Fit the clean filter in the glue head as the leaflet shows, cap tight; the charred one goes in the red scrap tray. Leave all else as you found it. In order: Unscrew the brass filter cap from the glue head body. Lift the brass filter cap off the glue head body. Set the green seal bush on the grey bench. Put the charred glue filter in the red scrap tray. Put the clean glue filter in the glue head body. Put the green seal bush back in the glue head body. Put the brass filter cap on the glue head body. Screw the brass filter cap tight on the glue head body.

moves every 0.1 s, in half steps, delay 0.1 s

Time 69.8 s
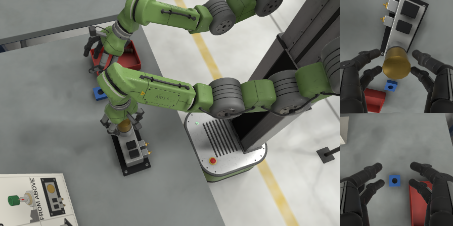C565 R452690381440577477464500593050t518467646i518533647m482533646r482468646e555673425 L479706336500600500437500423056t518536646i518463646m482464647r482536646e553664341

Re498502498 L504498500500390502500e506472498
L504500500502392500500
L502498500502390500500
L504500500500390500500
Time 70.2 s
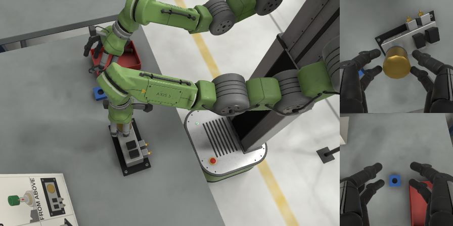C565 R452690381440577477464500593050t518467646i518533647m482533646r482468646e555673424 L479707336500600500514500401056t518536646i518463646m482464647r482536647e555658341

L502496500500390502500
L502498500500390502500
L502500500500390500500
L504500500500388500500e496490500
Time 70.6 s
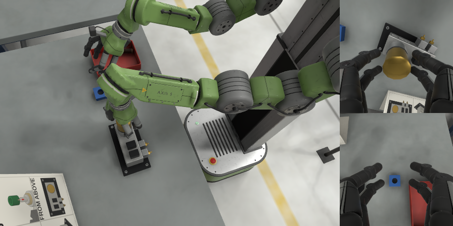C565 R452690381440577477464500593050t518467646i518533647m482533646r482468646e555673424 L479706336500600500583500444056t518536646i518463646m482464647r482536647e556654341

L504498500500390500500
L502498500500390502500
L502496500500390502500e500490498
L504498500502400500500e498500498
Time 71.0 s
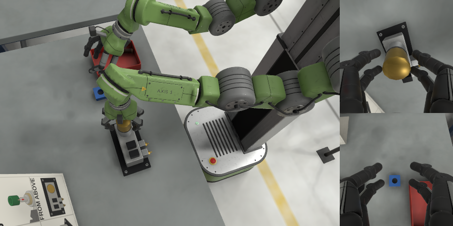C565 R452690381440577477464499593050t518467646i518533647m482533646r482468646e555674424 L479706336500600500597500524056t518536646i518463646m482464647r482536647e556652341

L504498500500440500500
hold
hold
hold
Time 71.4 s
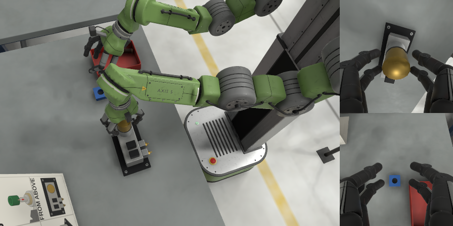C565 R452690381440577477464500593050t518467646i518533647m482533646r482468646e555674424 L479706336500600500582500557056t518536646i518463646m482464647r482536647e556652341

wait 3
L504498500
hold
hold
L502498500500494500500m500501500r500499500
L502498500502468500500t500494501i500506501m500506500r500494500
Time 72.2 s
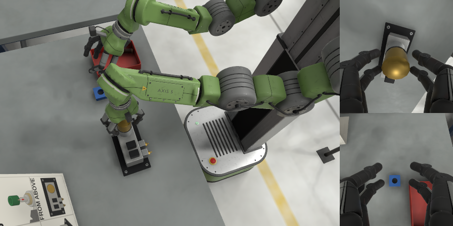C565 R452690381440577477464500593050t518467646i518533647m482533646r482468646e555674424 L479706336500600500581500558056t518536646i518463646m482464647r482536647e556652341

Re498498498 L504498500502446500500t500489501i500512501m500512500r500488500e498502498
L504498500500460500500t500488500i500512500m500512500r500488500
Lt500487500i500513500m500513500r500487500
L502498500500498502500t500494498i500508498m500507498r500493498
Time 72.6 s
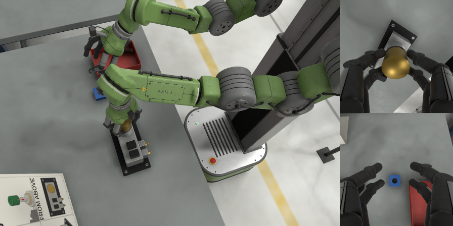C565 R452690381440577477464499593050t518467646i518533647m482533646r482468646e555674424 L479706336500600500563500577032t518523647i518475647m482475647r482523647e556652341

L502498500500508502500t500484494i500524491m500524491r500478491
L502500500500546500500t500471485i500541477m500541477r500461478
L502498500500586500500t500467482i500545472m500545472r500457473
L502496500500606500500t499473487i500538480m500537480r500464481
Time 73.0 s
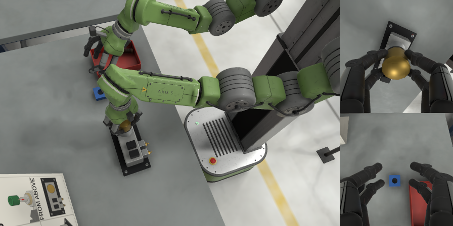C565 R452690381440577477464499593050t518467646i518533647m482533646r482468646e555674424 L479707336500600500585500553027t519521646i518478646m482478646r482520645e556654341

L502496502500610500500t499471485i500542477m500541477r500461478
L502496502500610500500t499467482i500546472m500545472r500457473
L502496502500610500500t499466481i500547470m500547470r500455471
L502496502498612500500m500546470
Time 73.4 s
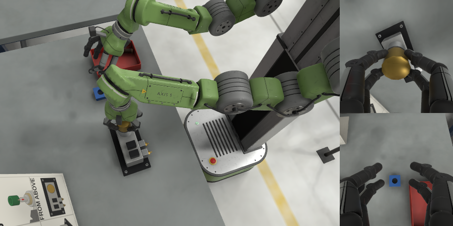C565 R452690381440577477464499593050t518467646i518533647m482533646r482468646e555674424 L479707335500600500596500474027t520521646i518478646m482479646r482520645e555657340

L504496502500610500500
L504496502500610500500
L504496504500610500500
L504496504500610500500
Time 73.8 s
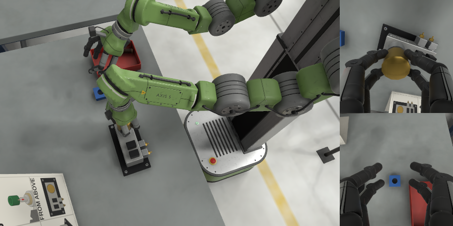C565 R452691381440577477464499593050t518467646i518533647m482533646r482468646e555674424 L479707335500600500546500411026t520520645i518478646m482478646r482519645e555660340

L504496504500610500500
L506496502500610500500
R504498502 L506496502500610500500
L506496502498610500500
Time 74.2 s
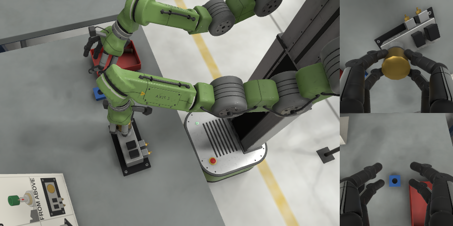C565 R452691381440577477464499593050t518467646i518533647m482533646r482468646e555674424 L479707336500600500466501406026t520520645i518478646m482479646r482520645e554663340

L506496502498610502500
L506496502500610500500
L506496500500610500500
L506496500500610500500
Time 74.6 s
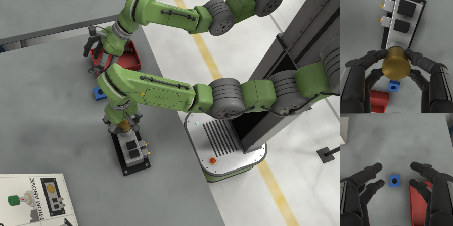C565 R452691381440577477464500593050t518467646i518533647m482533646r482468646e555674425 L479707336500600500408500461026t520520645i518478646m482479645r482520645e553666341

L506494500500610500500
L506496500500610500500
L506496500500604500500
L506494498500564500500i501547470m501546471r501456472
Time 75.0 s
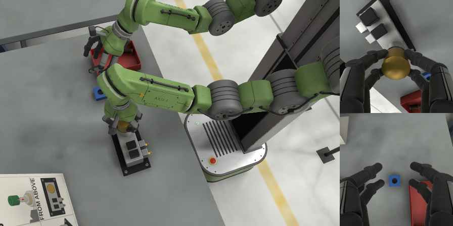C565 R452691382440577477464500593050t518467646i518533647m482533646r482468646e555674424 L479707336500600500408500540027t520521645i518478646m482479645r482520645e553668341

L504494498500522500500
hold
hold
L504494498500506500500t499475489i501536482m501535483r501467483
L504494498500510500500t499491497i500513496m500513496r500488496
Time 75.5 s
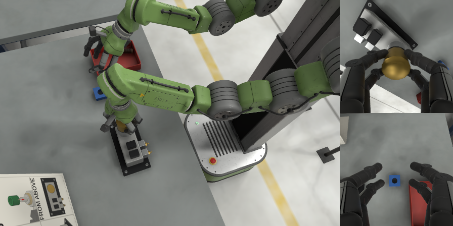C565 R452691382440577477464500593050t518467646i518533647m482533646r482468646e555674424 L479707336500600500413500549027t520521645i518478646m482479645r482520645e552669340

L504496498500502500500t500501500i500500501m500500501r500500501
L504496498500490500500t500501500i500499500m500499500r500501500
L504496500500480500500t500501499i500499499m500499499
L504498500500470500500t500501499i500498499m500499499r500501499
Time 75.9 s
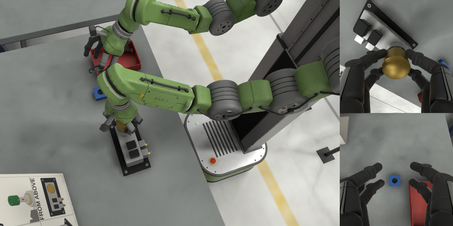C565 R452690382440577477464500593050t518467646i518533647m482533646r482468646e555674424 L479707336500600500412500548032t520524646i518476647m482476647r482523646e552668340

L504498500500438500500t500504500i500495500m500495500r500505500
L504498498500406500500t499512500i500488500m500488500r500514500
L504500500500392500500t499511501r500515500
L502498500500390502500t499506500i500494500m500493500r500509500
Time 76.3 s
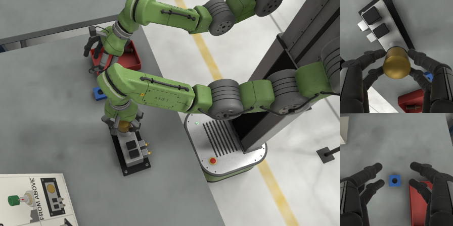C565 R452690381440577477464500593050t518467646i518533647m482533646r482468646e555674424 L479706336500600500400500497048t519532646i518468646m482468646r482531646e553666340

L504500500500390500500r500502500
L504498500500388500500
L502498500500390500500t500500501
L502498500500390500500
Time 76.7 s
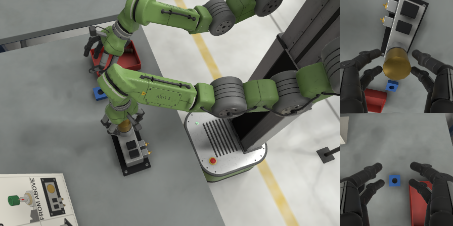C565 R452690381440577477464500593050t518467646i518533647m482533646r482468646e555674424 L479707336500600500435500424055t519536646i518464646m482464646r482536646e554662341

L504500500500390500500
L504498500500390500500
L502496500500390500500e502484500
L502498500500390502500
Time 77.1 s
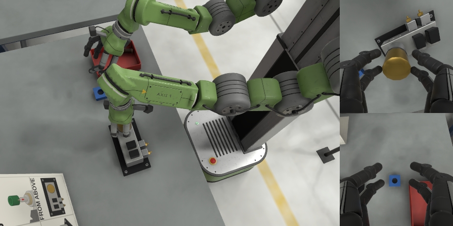C565 R452690381440577477464500593050t518467646i518533647m482533646r482468646e555673424 L479707336500600500512500401055t519536647i518464646m482464646r482536646e555658341

L502498500500390502500
L504500500502390500500
L502498500502390500500
L502498500500390500500e498484500
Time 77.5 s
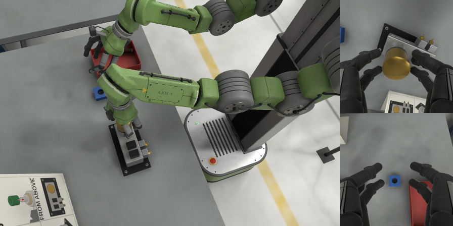C565 R452690382440577477464500593050t518467646i518533647m482533646r482468646e555673424 L479707336500600500582500442055t519536647i518464646m482464646r482536646e556654341

L502498500500390500500
L504498500500388500500e502490500
L504498500500388502500e498496500
L502498500500396502500e500502500
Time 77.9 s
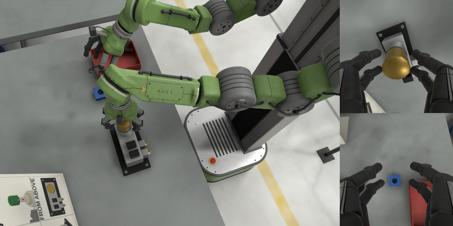C565 R452690381440577477464500593050t518467646i518533647m482533646r482468646e555673424 L479707336500600500598500521055t519536647i518464646m482464646r482536646e556652341

L502498500500436500500
Re496498498 Le494506500
L502498500500498500500
hold
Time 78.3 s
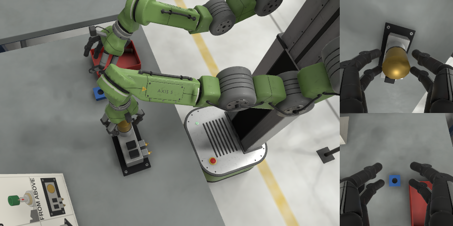C565 R452690381440577477464500593050t518467646i518533647m482533646r482468646e555673424 L479707336500600500582500557055t519536647i518464646m482464646r482536646e556653341

L504498500500494500500t500497500i500502501m500502501r500498501
L504498500500470500500t500491500i500508501m500508501r500492501
L504498500500448500500t500487499i500512500m500512500r500488500
L502498500500460502500t500487500i500512500m500512500r500488500
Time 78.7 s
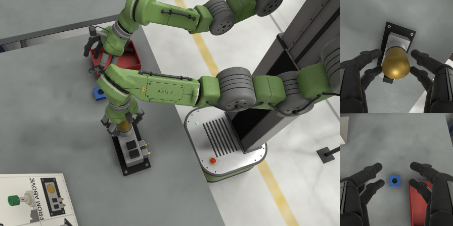C565 R452690381440577477464500593050t518467646i518533647m482533646r482468646e555673425 L479707336500600500573500569045t519530647i518469647m482469647r482532647e556651341

L502500500500484500500t500494500i500512500m500512500r500488500
Lt500501500i500501500m500505500r500495500
L504500500500508500500t500491497i500511496m500510496r500490496
L504500500500546500500t500476490i500531486m500530486r500470486
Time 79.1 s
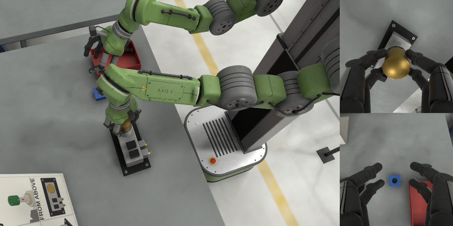C565 R452690382440577477464500593050t518467646i518533647m482533646r482468646e555673425 L479706336500600500564500577032t519524647i518475647m482477648r482524648e556651341

L502500500500588500500t500466483i500546474m500544474r500456474
L502498500500606500500t499472486i500540478m500538479r500463480
L504496502500610500500t498469484i500543475m500541476r500459476
L504496502500610500500t498467481i500547470m500545471r500456472
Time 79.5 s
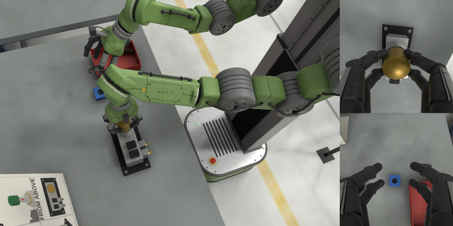C565 R452690381440577477464499593050t518467646i518533647m482533646r482468646e555673425 L479707335500600500597500524026t520519646i518478646m482480646r482520646e556654341

L502496502500610500500t498465480i500549468m500547469r500454470
L504496502500610500500
L504496502500610500500t498466480
L504496502500610500500r500455470
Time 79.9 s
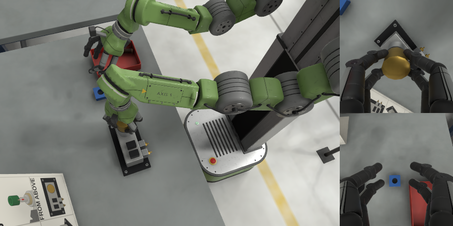C565 R452691381440577477464499593050t518467646i518533647m482533646r482468646e555673425 L479707335500600500584500445025t520519646i518478646m482480646r482520646e556658341

L504496502500610500500
L504496502500610500500
L504496502500610500500
L504496502500610500500
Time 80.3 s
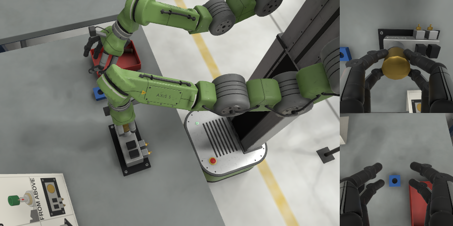C565 R452691381440577477464499593050t518467646i518533647m482533646r482468646e555673425 L479707335500600500516500401025t520519645i518478646m482480646r482520645e555661340

L504496502498610500500
L506496502498610500500
L506496502500610500500
L506496500500610500500
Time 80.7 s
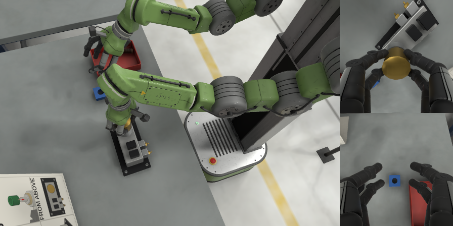C565 R452691381440577477464500593050t518467646i518533647m482533646r482468646e555673425 L479707336500600500439500421025t520519645i518478646m482480646r482520646e554664341

L506496500500610500500
L506496500498610500500
L504496500498610500500
L504496500500610500500
